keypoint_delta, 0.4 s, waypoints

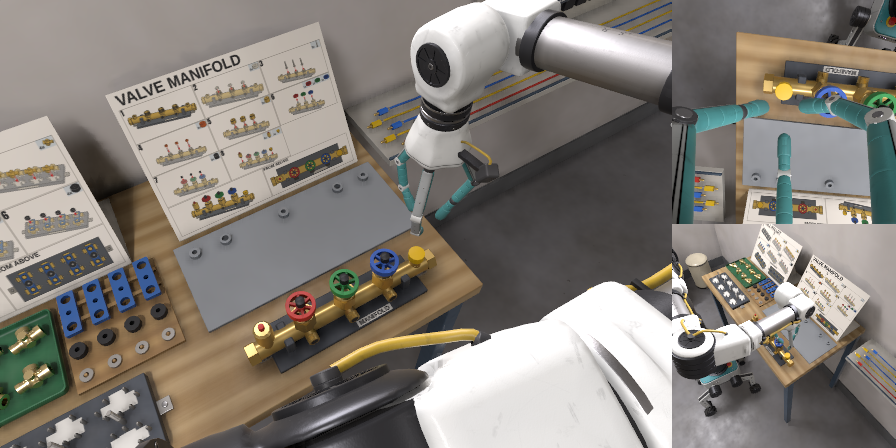R 118 586 437, 0 100 0, -99 0 -11, 37, tips 0 -25 199, 22 12 199, -22 13 199. Base. Camera 769, -3 81 59, 100 3 0

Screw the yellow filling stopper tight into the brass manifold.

R500498501505500499496500498t500500500i500500500m500500500
